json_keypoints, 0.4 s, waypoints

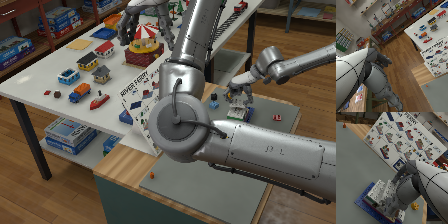R 558 -467 126, 0 2 -100, 99 15 0, 28, tips 15 20 122, 17 81 123, 7 49 68, -11 47 60. L 674 -5 599, 0 0 -100, -100 0 0, 104, tips 9 10 133, 25 -112 135, 6 -113 135, -11 -113 131. Base. Camera 293 661 957, 37 -71 -60, -90 -42 -6
{"right": {"points": [557.7, -469.1, 245.9, 533.9, -470.8, 125.8, 581.7, -463.6, 126.0], "thumb": [14.7, 20.1, 122.3], "index": [16.8, 80.6, 123.5], "middle": [6.8, 48.7, 67.5], "ring": [-11.1, 47.1, 60.0]}, "left": {"points": [674.7, -5.0, 718.8, 612.6, -4.8, 599.0, 736.3, -4.8, 598.7], "thumb": [8.8, 9.9, 133.1], "index": [24.9, -112.5, 134.8], "middle": [6.5, -112.5, 135.3], "ring": [-11.4, -113.3, 131.3]}, "base": [0.0, 0.0, 0.000]}

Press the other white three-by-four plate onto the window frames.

{"right": {"points": [557.5, -493.0, 228.0, 541.0, -492.1, 108.0, 574.0, -492.4, 108.0], "thumb": [15.6, 32.0, 120.1], "index": [18.6, 68.4, 120.1], "middle": [6.8, 47.4, 68.6], "ring": [-10.9, 46.4, 60.3]}, "left": {"points": [674.8, -4.8, 718.6, 612.8, -4.7, 598.7, 736.5, -4.7, 598.6]}, "base": [0.0, 0.1, 0.001]}
